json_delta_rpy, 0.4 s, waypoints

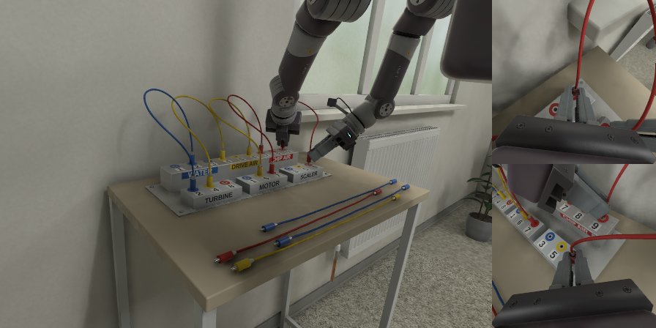R 532 -189 60, 47 55 -70, 76 -65 0, 11. L 635 -163 84, 45 -55 -70, -77 -64 0, 11. Base. Camera 10 507 284, 73 -62 -30, -63 -78 6

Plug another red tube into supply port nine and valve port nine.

{"right": {"position": {"x": 2.1, "y": -0.4, "z": -3.8}, "rotation": {"roll": -0.5, "pitch": 0.1, "yaw": 0.1}, "grip": 0.00}, "left": {"position": {"x": -8.6, "y": 5.9, "z": -29.1}, "rotation": {"roll": 2.3, "pitch": 1.7, "yaw": 0.4}, "grip": 0.00}, "base": {"forward": -0.1, "left": -0.1, "turn_left": 0.0}}
